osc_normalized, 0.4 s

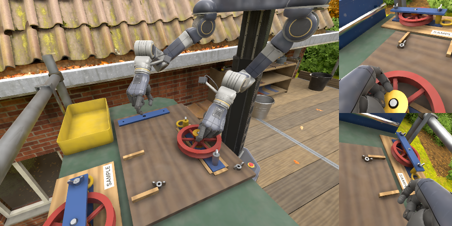R 591 -148 952, -4 9 -99, 94 35 -1, 37, tips 15 11 113, 15 83 114, 6 43 74, -10 40 66, -22 39 59. L 511 44 868, 15 -41 -90, -92 -40 3, 26, tips 17 -19 107, 16 -75 108, 6 -45 63, -10 -43 56, -22 -41 51. Base. Camera 929 291 1266, -62 -58 -52, -66 75 -5

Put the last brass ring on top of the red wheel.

[0.000, 0.000, 0.000, 0.000, 0.000, 0.000, 0.23, 0.000, 0.000, 0.000, 0.000, 0.000, 0.000, 0.000, 0.000, 0.000, 0.000, 0.000, 0.000, 0.000, 0.000, 0.000, -0.001, -0.004, -0.064, 0.000, 0.000, 0.000, 0.78, 0.000, 0.000, 0.000, 0.000, 0.000, 0.000, 0.000, 0.000, 0.000, 0.000, 0.000, 0.000, 0.000, 0.000, 0.000, 0.000, 0.000, 0.000]
